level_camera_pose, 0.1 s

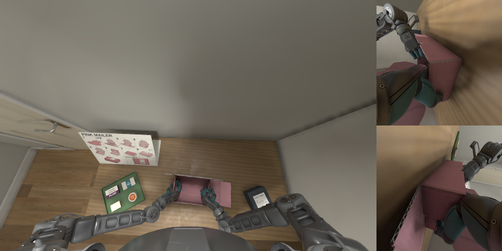R 126 912 -72, 12 45 88, -99 0 14, 0, tips 17 37 106, 19 50 108, 6 45 63, -10 43 56. L -94 909 -56, -1 63 78, -99 -13 9, 4, tips 15 -44 121, 21 -63 123, 4 -62 123, -12 -65 122. Base. Head 0 69. Camera 951, 0 93 36, 100 0 0
R532728232512545588401500514000t500500500i500500500m500500500r500500500 L476727236499563578401487509004t500500500i500500500m500500500r500500500 B500500500 E500500

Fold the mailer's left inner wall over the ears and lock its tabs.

R532729231513540591401500514000t504521485i505481483m500500501 L477727235499563577401487509000t506473486i500513496m500511496r500502500
